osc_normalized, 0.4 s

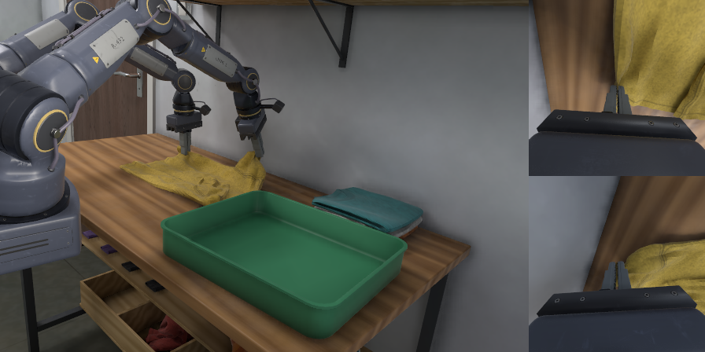R 703 -42 94, 40 3 -92, -77 -53 -35, 4. L 618 221 43, 7 1 -100, -98 -19 -7, 2. Base. Camera -84 -913 392, 65 70 -30, 75 -66 8

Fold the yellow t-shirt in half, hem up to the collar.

[-0.189, -0.023, 0.114, 0.090, -0.024, -0.199, 0.94, -0.078, -0.009, 0.038, 0.013, -0.134, -0.001, 1.00, 0.000, 0.000, 0.000]
